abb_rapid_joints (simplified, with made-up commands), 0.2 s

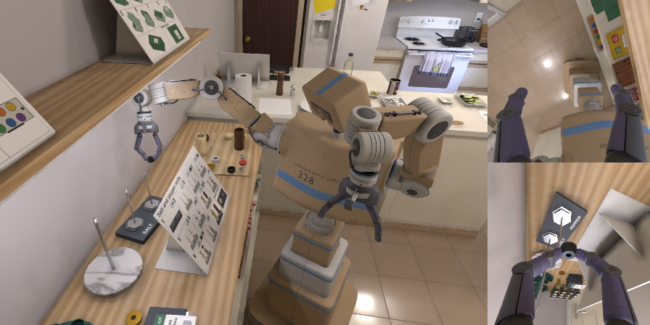R joints -17 136 -32 59 -10 80 -11, 351 -642 248, 25 25 -94, -67 74 1, 17, tips 0 -17 145, 0 16 146. L joints 159 -4 -141 73 -72 79 -124, 378 157 341, 0 0 -100, 0 -100 0, 126, tips 0 75 146, 0 -74 147. Torso joints 463. Base. Camera 984 223 902, -69 -45 -56, -55 84 1
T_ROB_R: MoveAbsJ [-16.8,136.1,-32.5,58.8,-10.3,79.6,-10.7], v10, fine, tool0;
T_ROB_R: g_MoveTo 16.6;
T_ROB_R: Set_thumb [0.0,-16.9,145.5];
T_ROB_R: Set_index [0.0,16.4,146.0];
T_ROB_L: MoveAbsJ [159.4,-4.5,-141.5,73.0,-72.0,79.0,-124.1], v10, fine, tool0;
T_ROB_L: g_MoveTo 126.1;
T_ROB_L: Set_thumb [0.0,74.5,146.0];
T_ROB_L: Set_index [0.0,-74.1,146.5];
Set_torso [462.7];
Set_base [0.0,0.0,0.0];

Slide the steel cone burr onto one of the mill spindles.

T_ROB_R: MoveAbsJ [-25.9,135.8,-24.0,51.3,-8.7,81.7,-7.7], v300, fine, tool0;
T_ROB_R: g_MoveTo 1.9;
T_ROB_R: Set_thumb [0.0,-9.2,142.6];
T_ROB_R: Set_index [0.0,4.6,142.0];
T_ROB_L: MoveAbsJ [159.4,-4.4,-141.4,73.0,-72.0,79.0,-124.1], v10, fine, tool0;
